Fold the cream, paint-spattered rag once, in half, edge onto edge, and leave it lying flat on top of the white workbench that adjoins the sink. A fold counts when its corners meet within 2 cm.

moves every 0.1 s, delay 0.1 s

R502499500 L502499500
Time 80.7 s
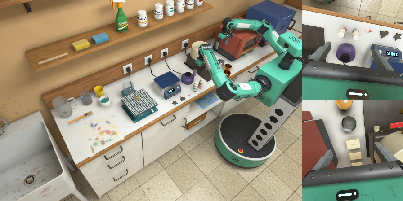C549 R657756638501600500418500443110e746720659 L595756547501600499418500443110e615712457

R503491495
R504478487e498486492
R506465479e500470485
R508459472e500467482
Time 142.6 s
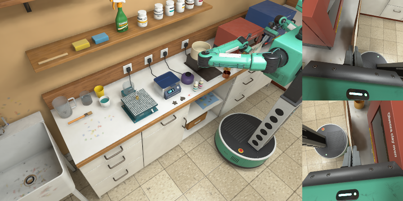C549 R745750639453584474443493582002e853746641 L705753611556570545557507418002e596715537

R492518512517500511500 L489518512516500512500
R492517511517501511500 L489517512516500513500e503518496
R493515510516500510500 L490515511515500512500e503517496
R495513508514500509500 L491513509514499510500e504517495
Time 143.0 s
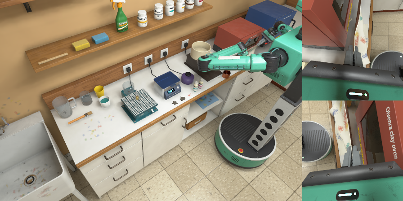C549 R742759645440579493446466577002e858752631 L701761617545566560554534423002e598723535

R496511507513500508500 L492511507512499509500e504517494
R496510507512501508500 L492511506511500509500
R496510506512500508500 L493511506511500509500
R496510506512500507500 L493510506511500509500e508529487
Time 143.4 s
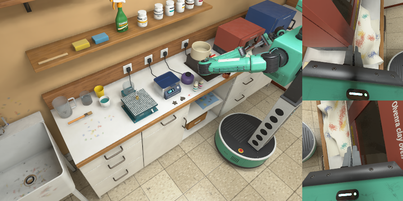C549 R739764648430571506452447569002e861757620 L699767621537559571548553431002e599731532

R497509506511500506500 L495509506510500508500e518551476
R497508504509500506500 L495509504509500506500e530569463
R498508502508500505500e500511479 L495509502508499506500e540574458
R498508501507500505500e496515477 L495510501507499506500e549571458
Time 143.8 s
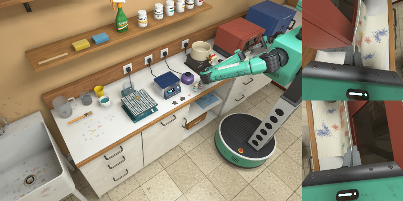C549 R738769650424563516457433561002e863761611 L697771624533552579542567439002e606750523

R498509502507501505500e496514476 L495510502507499506500e560568458
R498510503508501505500e498510478 L494512503507499506500e571564456
R498511503509500505500e500506479 L494513502508499506500e575555459
R499508503507500504500 L494511501506499505500e557535471
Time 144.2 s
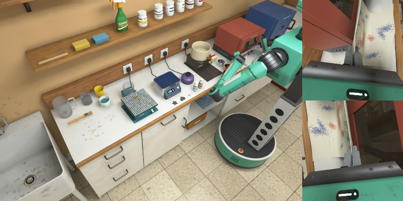C549 R737773651420556522462425554002e862766601 L696774625529546584537575446002e630778506

L495506500503499504500
R499500502502501501500
hold
hold
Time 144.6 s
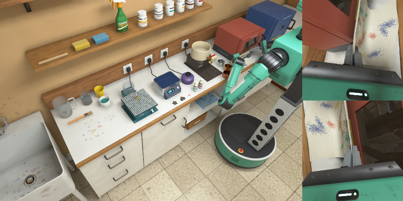C549 R737776651418551524465421550002e862767597 L695777626527542587534580451002e644786499

hold
hold
R500500502 L497502498
R501511499501501500500 L498510497498499500500
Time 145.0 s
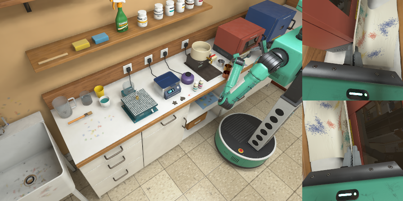C549 R737776651418551524465421550002e862767597 L695777626527542587534580451002e644786499

R502522496500502499500 L498519495496500499500
R503523494497503497500 L498521494494500498500
R503519492493502495500 L498519494492500497500
R504517492492502493500 L498517494490500497500
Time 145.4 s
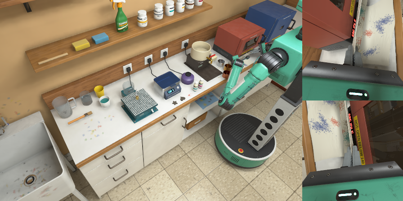C549 R737783650419553524465422553002e862769593 L695784625528545585536577447002e644786497

R504518492491502493500 L498518493490500497500
R505524488490503493500 L498522491488500497500
R506529484489504493500 L499525488486500496500
R505520488493503495500 L498517491490501497500
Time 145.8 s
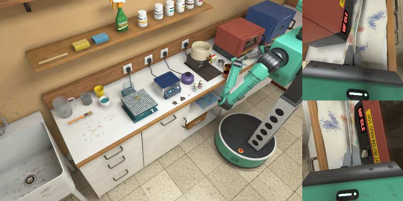C549 R738792646425563519460434564002e860771592 L696792622531555577540566437002e643786497

hold
L497501498498500501500
hold
hold
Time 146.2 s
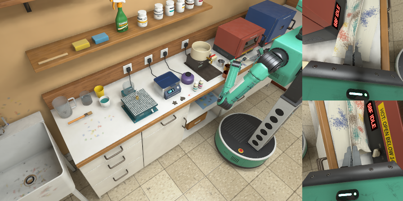C549 R739797643428567517460439568002e859772589 L696796620534561572542559431002e642785498

hold
R500501499 L495499498499499502500
R499501499500500499518 L493499497499498503518
R501499499 L493498497
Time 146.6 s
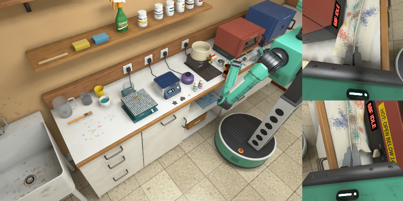C549 R739797643427567516460439568003e859772589 L696796620532562572542559431002e642785498

R503496498500500499523 L496496495499499501528
R509492496 L496492490
R516488495500500500505 L494488483500500501505
R522480493 L491481476
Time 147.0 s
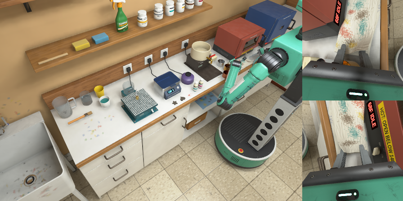C549 R742795642428568516459440569040e861770589 L693794617530563572542559431040e641785496

R526474492 L489474472
R524469492 L488465473
R518470494 L490462476
R509481497 L494474486
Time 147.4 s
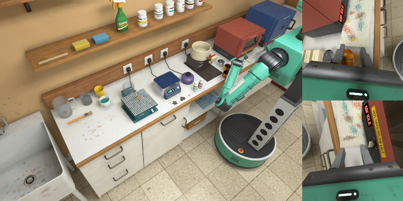C549 R752784640428567516459440569040e871759587 L689782606530563572541559431040e635779489

R503493499 L498490495
L500498499
hold
R502499499501500500505 L498498498500500500510
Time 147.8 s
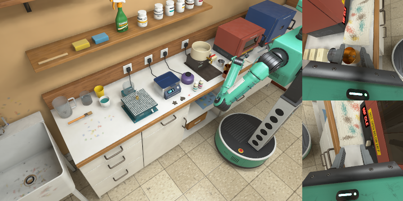C549 R753781640428568516459440569040e874756587 L688778604530563572541559431040e631777488

R513497503 L484489494
R525496508500500500506 L468480489500500500512
R531497510 L460476485
R530497510 L462477485
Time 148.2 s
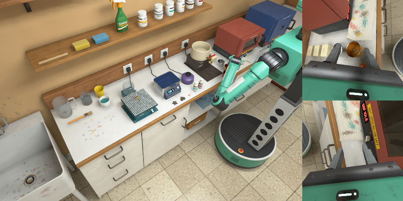C549 R760780642428568516459440569050e877751585 L679773601530563572541559431060e626771484

R519498506 L476484491
R508499502
hold
L501500499
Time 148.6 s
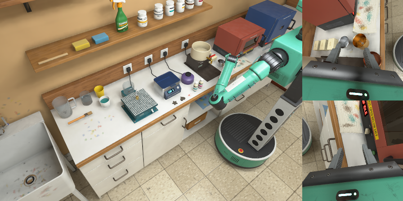C549 R767780644428567516459440569050e881744581 L670768598530563572541559431060e617761478

L501500499500499499493
L501500500496495497500
R500499499 L502501502492489494489
L504501505491486493500
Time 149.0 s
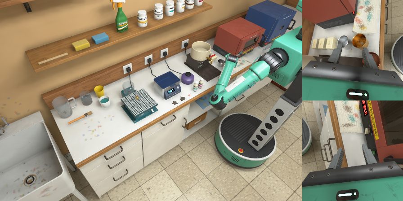C549 R767780644428568517459440569050e881744581 L671768599529565570547555431046e618762479

L505501506491486493494
L505501507490486493500
L506502507490486493494
L506503508490486493500
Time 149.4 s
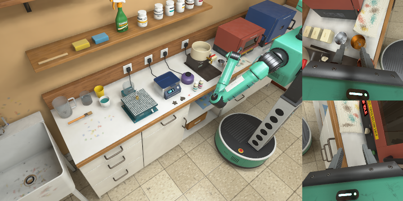C549 R767780645428568516459440569050e881744581 L673769602522572566566539435034e623770489

L506504509490486493493
L507505511490486493500
L508505512490486493493
L509506514490486493500
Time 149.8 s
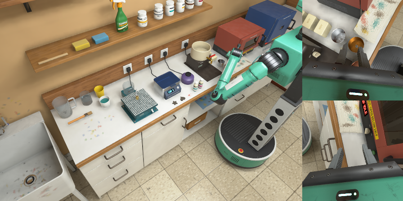C549 R767780645428568517459440569050e881744581 L675771606517579559581523446020e629777503

L510508515491486493491
L512509517491486493500e511504534
L514512521491486493489e502496535
L516517527492488494500e499492536
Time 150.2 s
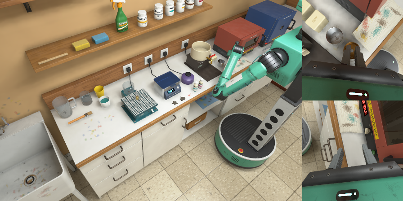C549 R767780645428568517459440569050e881744581 L680774614514585550592507462001e635781517

L519524532493490495500e504494533
L518531531
L516535527
L508532520
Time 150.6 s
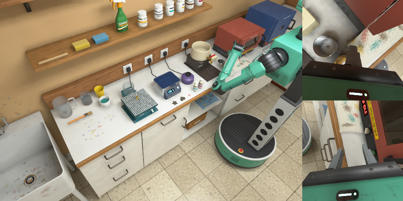C549 R767780645428568516459440569050e881744581 L687786627513589544596499472000e637779530

L499525514
L494519510
L493515508
L494512507
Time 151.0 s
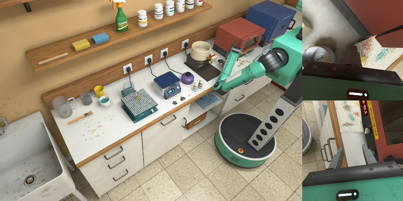C549 R767780645428568516459440569050e881744581 L687796633514588545596499472000e640781531

L495509505
L497505503
L498500501
L498489499
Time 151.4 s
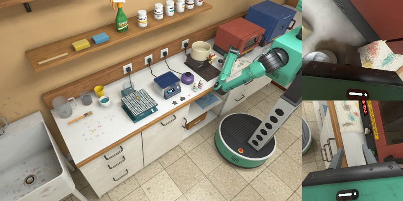C549 R767780645428568516459440569050e881744581 L686800636514588545596499472000e640781531

L497478496500500500510
L493466488500500500509
L490459479500500500527
L488458472e486493494
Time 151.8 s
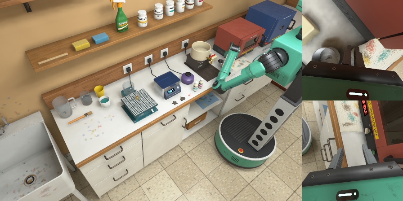C549 R767780645428568516459440569050e881744581 L684790633514588545596499472008e638779532

L488461467500500500540
L489464463500500500529
L489469464e472482486
L493481475e475482491
